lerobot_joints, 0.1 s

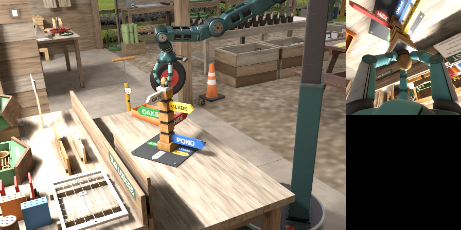R joints -33 59 35 -23 -112 -50, 573 288 380, 10 19 -98, 20 96 21, 33, tips 0 -24 152, 22 13 152, -22 13 152. Torso joints 841. Base. Camera -89 1878 892, 34 -86 -38, -94 -35 -5
{"j1.pos": -32.7, "j2.pos": 59.5, "j3.pos": 35.5, "j4.pos": -23.4, "j5.pos": -111.8, "j6.pos": -49.8, "grip.pos": 22, "thumb_x.pos": 0.0, "thumb_y.pos": -24.2, "thumb_z.pos": 151.5, "index_x.pos": 22.0, "index_y.pos": 12.7, "index_z.pos": 151.7, "middle_x.pos": -21.7, "middle_y.pos": 12.5, "middle_z.pos": 152.5, "t1.pos": 841.1, "forward.pos": 0.0, "left.pos": 0.0, "turn_left.pos": 0.0}

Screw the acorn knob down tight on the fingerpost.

{"j1.pos": -32.7, "j2.pos": 55.7, "j3.pos": 43.5, "j4.pos": -27.8, "j5.pos": -106.5, "j6.pos": -70.9, "grip.pos": 29, "thumb_x.pos": 0.0, "thumb_y.pos": -29.8, "thumb_z.pos": 151.6, "index_x.pos": 26.5, "index_y.pos": 15.2, "index_z.pos": 151.7, "middle_x.pos": -26.5, "middle_y.pos": 15.4, "middle_z.pos": 152.5, "t1.pos": 841.0, "forward.pos": 0.0, "left.pos": 0.0, "turn_left.pos": 0.0}
